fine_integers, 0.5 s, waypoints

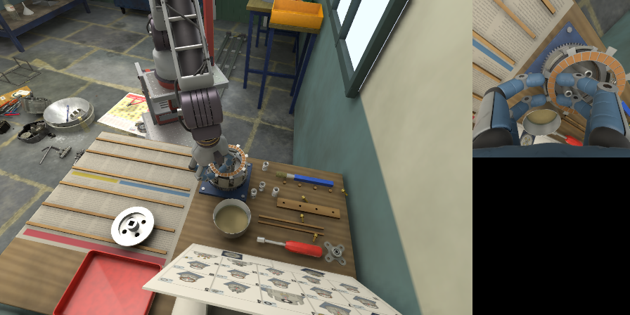R 848 -38 83, -7 11 -99, -15 98 12, 15, tips 19 -16 130, 18 15 130, -18 15 130, -18 -16 131. Camera 1223 -175 626, -56 31 -77, 43 90 5
84828,-3824,8327,2440,-30693,-1800,1470,1880,-1616,12980,1842,1454,12958,-1842,1498,12998,-1842,-1605,13069

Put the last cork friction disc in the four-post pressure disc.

84829,-3825,8355,2420,-30716,-1808,1750,1880,-1823,12982,1842,1558,12959,-1842,1691,13019,-1842,-1705,13071
